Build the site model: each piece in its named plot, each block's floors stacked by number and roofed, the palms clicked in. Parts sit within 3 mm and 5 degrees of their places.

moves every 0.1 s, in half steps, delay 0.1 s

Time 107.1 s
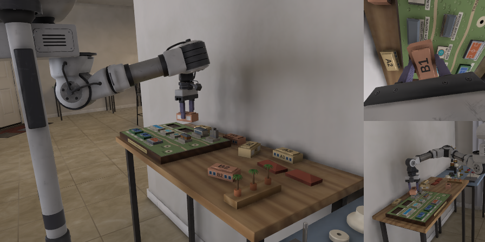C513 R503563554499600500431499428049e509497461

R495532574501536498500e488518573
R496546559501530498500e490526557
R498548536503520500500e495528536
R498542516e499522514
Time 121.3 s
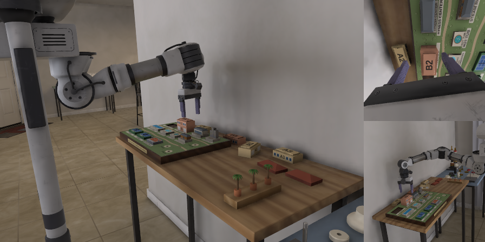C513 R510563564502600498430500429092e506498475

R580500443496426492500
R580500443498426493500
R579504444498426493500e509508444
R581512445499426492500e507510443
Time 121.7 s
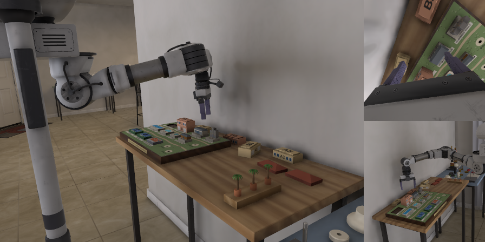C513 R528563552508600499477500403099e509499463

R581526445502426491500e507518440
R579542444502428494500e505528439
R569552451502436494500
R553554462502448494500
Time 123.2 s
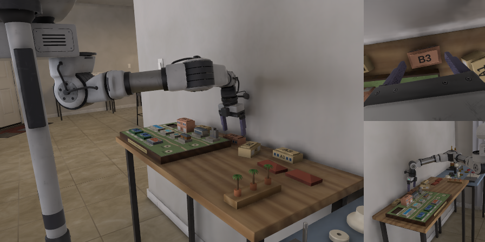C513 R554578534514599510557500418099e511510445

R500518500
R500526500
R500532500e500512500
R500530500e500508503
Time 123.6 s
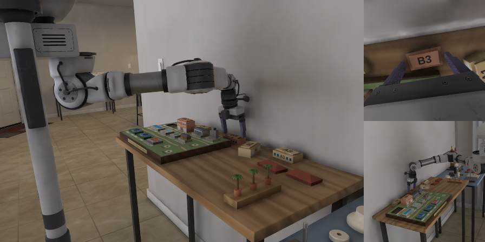C513 R554582534514599510557500418099e511512445

R500522500
R500512500502500501500
hold
R500500500
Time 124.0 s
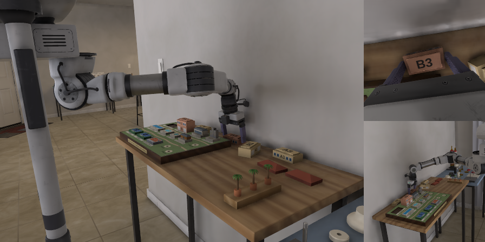C513 R554587534513599510557501418099e511514446

R499500502500500500481
hold
R500500500
hold
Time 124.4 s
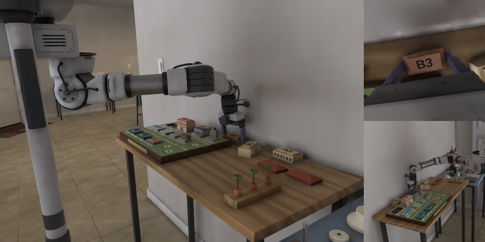C513 R554587534513599511557501418099e511514445

hold
hold
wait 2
R500492500
R499480502
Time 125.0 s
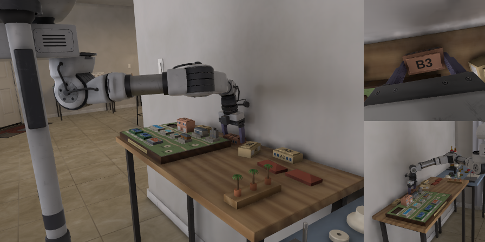C513 R554587534513599511557501418089e511514445

R494462505
R484448511
R466440522500502500500e499462512
R451434536
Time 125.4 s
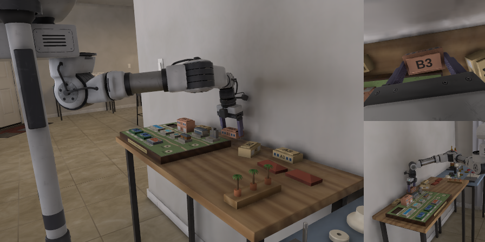C513 R552578536513599511557501418089e511511445

R440436543500502500500
R436442545500504500500
R431448549e495466536
R427458551499504502500e493464540
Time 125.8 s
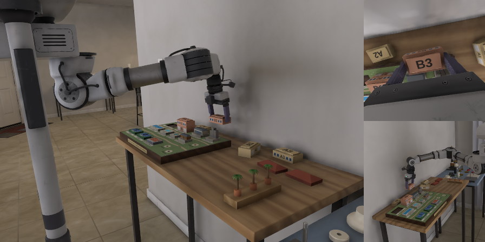C513 R538564545514598510555501416089e510503450

R425470554
R425482554500504500500
R425494554
R425502554500504500500e492492551
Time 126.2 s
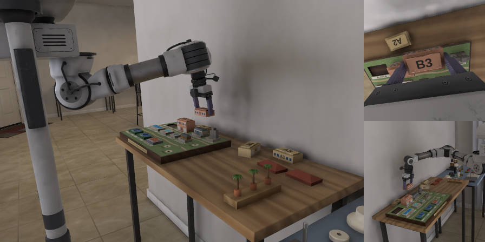C513 R522559556514599509552501415089e509497459

R429508552e491494553
R434512548502502501500e490500550
R444516538502502501500
R460514527500502500500
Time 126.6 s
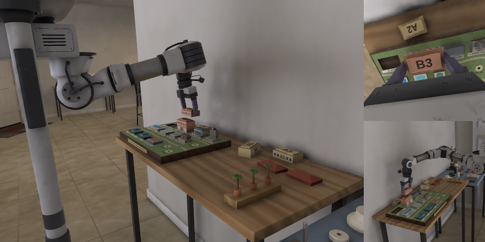C513 R506561567514599509551501414089e507496471

R478510516
R490506507
hold
hold
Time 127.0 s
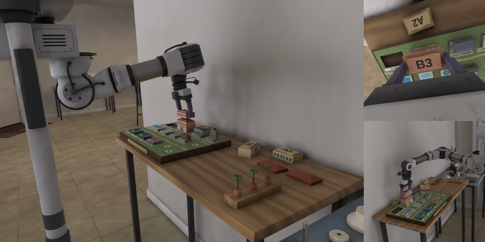C513 R502563570514599509550501413089e506498475

R500500500
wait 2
R500502500
R500506500
R500510500
R500512500
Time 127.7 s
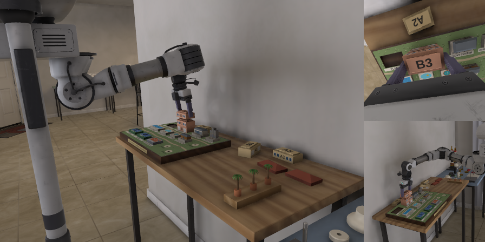C513 R502564570514599509550501413089e506498475

R500512500
R500510500
R500508500
R500506500
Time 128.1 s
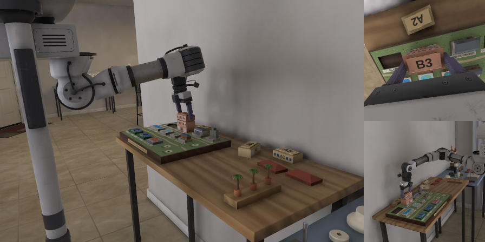C513 R502566570514599509550501413089e506500476

R500504500
hold
hold
R500502500500500500510
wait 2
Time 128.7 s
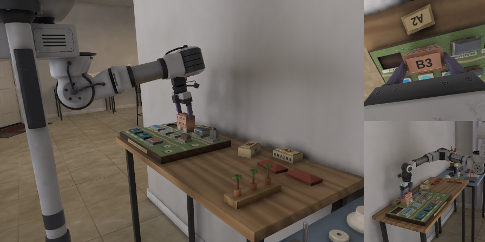C513 R502567570514599509550501413089e506500476

hold
R500494500
R500484500
R500470500e497480498
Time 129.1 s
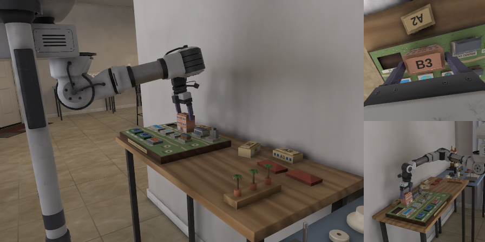C513 R502567570514599509550501413099e506500476

R501456498e495472496
R506456492500498500460e497476490
R513470480500494500500
R523484462499488502500
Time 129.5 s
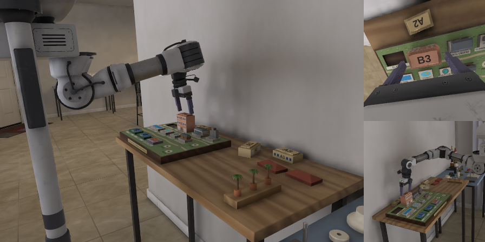C513 R502559570514599509551501414099e506496474

R535492444499482502500
R543496430499478502500e513502422
R549500421498474503500e509502417
R551500418498474503500e506506415
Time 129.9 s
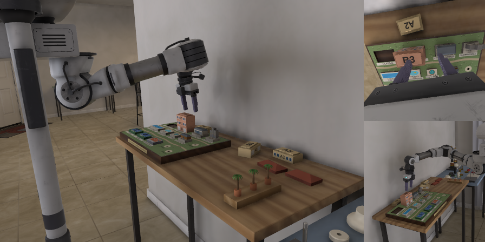C513 R509556558512599511561501421059e508495462

R551500415498474503500e503512415
R551500415496472502500e498508419
R551502415496472502500e495510424
R552500417496474502500e492512427
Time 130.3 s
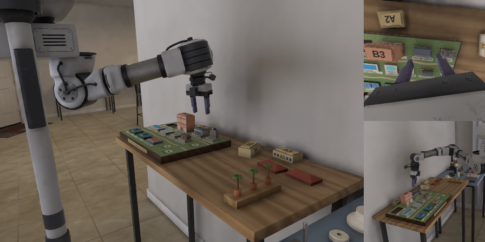C513 R521556540508599511576501435059e509497443

R552500417497474500500e490514433
R552500417497472500500e486510435
R551502415496472502500e486510442
R551500415496474502500e485510446
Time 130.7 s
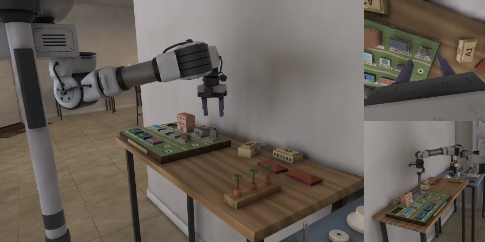C513 R532556522505599511588501452059e507500428

R549500417497474500500e484510451
R552500417497472500500e485512456
R552502417496472502500e486510462
R552506417497474500500e485506464
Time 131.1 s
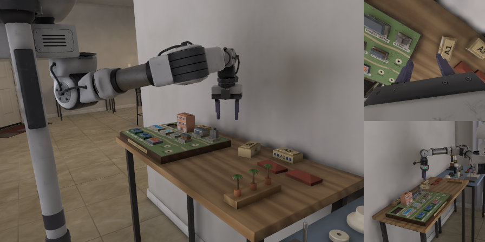C513 R544556503502600509596501472059e503502416

R551510415496474499500
R551514415496472499500
R552522417497472500500
R551530415497474500500e490516477
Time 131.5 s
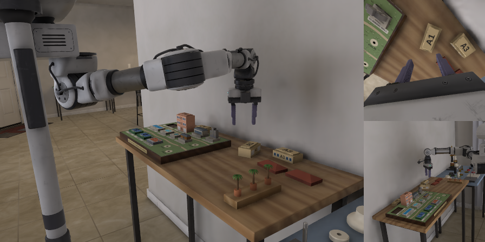C513 R555558485500600507600501492059e500505409

R551536415496474499500e490514480
R552538417497472498500e492518484
R552540417496472499500e496522492
R552540417496474499500e500520497
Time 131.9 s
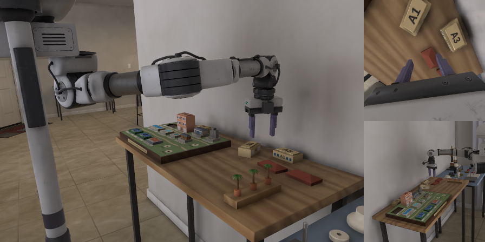C513 R567566466499600505599501512059e498509405

R549540417497474498500e498518496
R548538419497474498500e503520500
R549536421497474498500e507520508
R544532431497476498500
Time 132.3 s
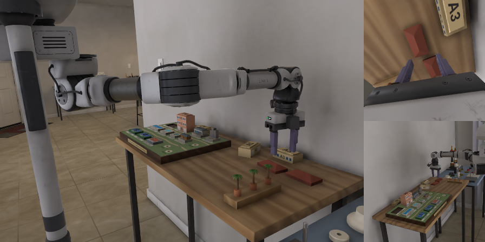C513 R578575448499600502595501532059e498514404

R533528445497482498500
R524514465498488499500
R510506483498494499500
R504502495
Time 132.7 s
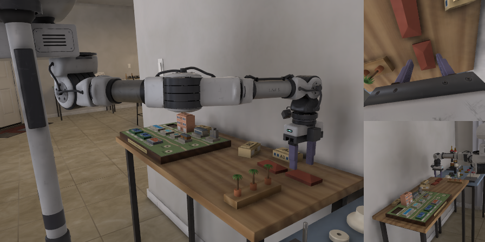C513 R586580436499600501589500545059e500518407

hold
R502500501500500500500
R500500500
hold
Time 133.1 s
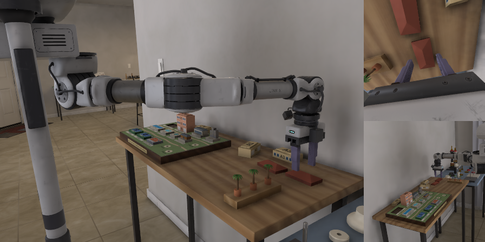C513 R586581435500600500589500546059e500518407

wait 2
R500504500
R500508500500498500500
R500518500
R500526500
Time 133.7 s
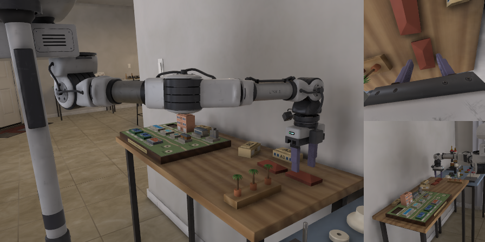C513 R586582435500600500589500546059e500518407

R500530500
R500530500
R500522500
R500512500
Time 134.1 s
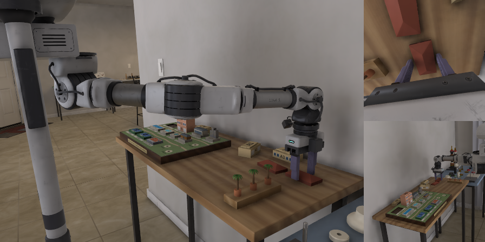C513 R586588435500600500589500546059e500522407

hold
hold
R500500500500500500481
hold
hold
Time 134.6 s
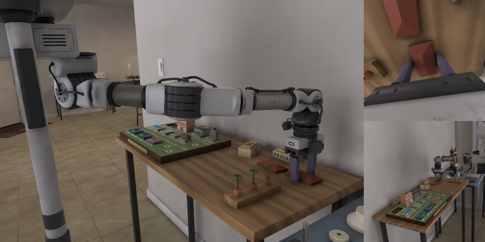C513 R586589435500600500589500546059e500523407

hold
hold
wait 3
R500492500
R500480500e501484498
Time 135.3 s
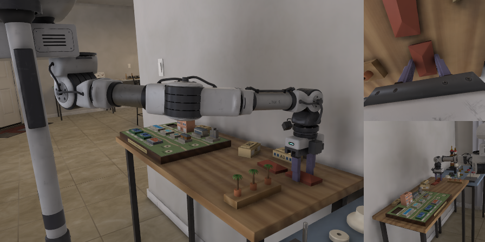C513 R586589435500600500589500546049e500523408

R500460500e500472497
R498442503
R491430516
R481432528
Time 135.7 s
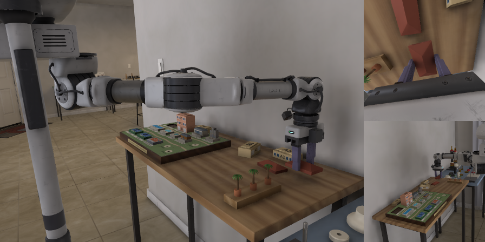C513 R586579436500600500589500546049e500517407

R473432547
R463434560e495462494
R457436570e494456498
R454442575
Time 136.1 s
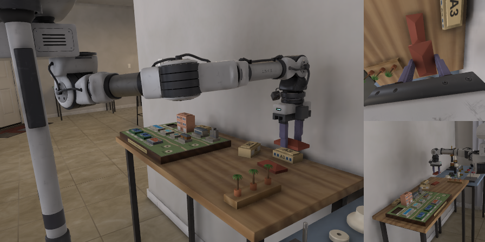C513 R579564447500600500589500546049e499510405

R451454579
R452464581502498501500
R449480585e504486511
R448490586e510482520
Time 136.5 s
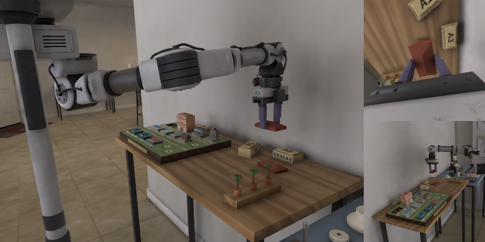C513 R568555464500600500588500547049e498504406

R448498583
R449500585500498500500
R448500586e514494531
R448500586e517492538
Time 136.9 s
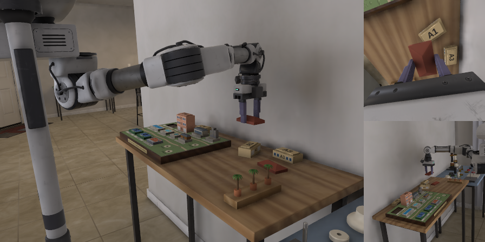C513 R556554483500600500588500548049e500502410

R448500583e517494540
R449500585e518496543
R448500586e517494548
R448500586502498501500e518496553
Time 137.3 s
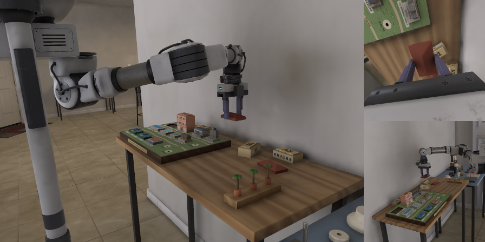C513 R545554501500600500588500548049e504501419

R448500583e517498555
R447498585e516498559
R448500586500498500500e514496565
R448500586e511496568
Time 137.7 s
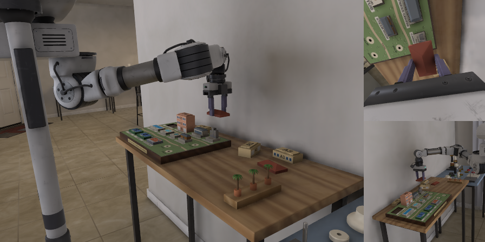C513 R533554520499600500587501549049e508500431

R449500585e509498569
R449500585e506498572
R448500583e504500575
R448500583e500500577
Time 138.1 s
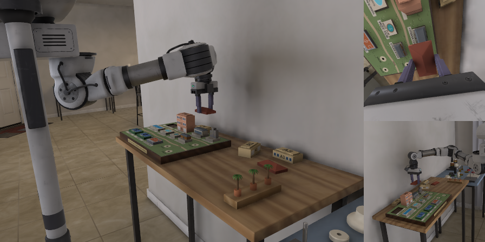C513 R521554539499600500587501549049e510499447

R449500585e496500579
R449502585500498500500e492502581
R449508582e487502580
R453512577e485504574
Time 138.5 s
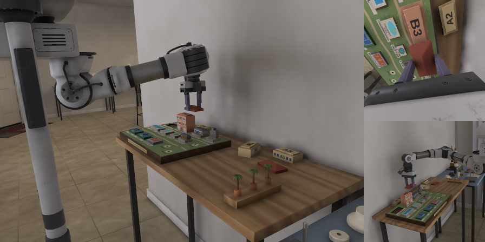C513 R510555557499600499587501550049e509499465

R461514566
R471518548
R482514527
R493506510
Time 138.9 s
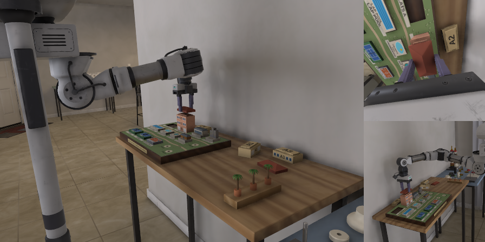C513 R502558570499600499587501550049e505501479

R500502503
hold
R500500500
hold
hold
